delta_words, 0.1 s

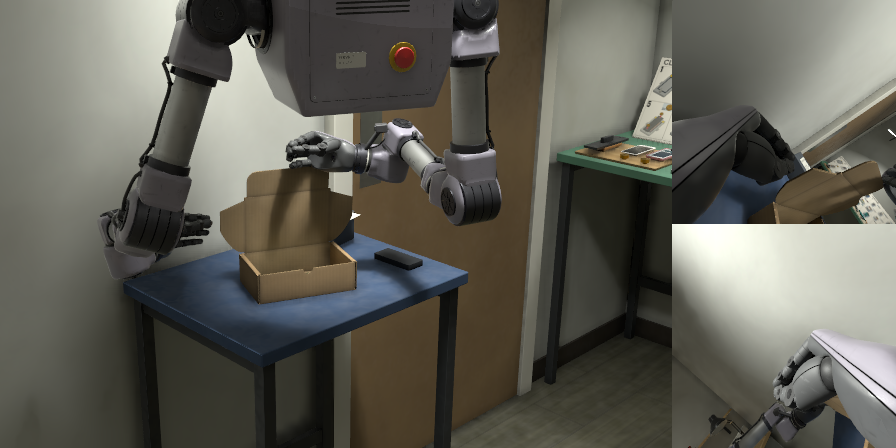R -84 487 1896, -70 -9 -71, -69 -17 70, 0, tips 14 39 124, 21 49 125, 5 49 125, -11 51 122, -29 52 109. L -276 651 1900, 90 0 44, 44 0 -90, 0, tips 15 -41 124, 21 -51 125, 5 -50 125, -11 -51 122, -29 -52 109. Base. Camera 796, 0 33 95, 100 0 0

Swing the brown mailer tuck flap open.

R right 6 down 9 near 12 tipnear 1t500503499i500503500m500500500r500500500l500501500 L near 1t500496499i500503499m500501500r500500500l500500500 B500500500
